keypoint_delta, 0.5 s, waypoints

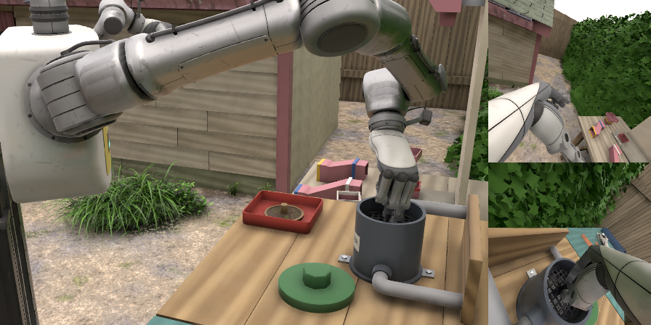R 259 427 882, -12 99 -4, 7 -4 -100, 6, tips 16 34 134, 18 63 136, 7 49 68, -11 47 60. L -169 246 1626, 76 57 -32, -34 -8 -94, 104, tips 9 10 133, 25 -112 135, 7 -113 135, -11 -113 131. Base. Camera 535, 0 35 94, 100 1 0

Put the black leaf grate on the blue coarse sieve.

R500486500500501512502500487t499491500i499512500m500499503r500498505 L500500500 B500500500
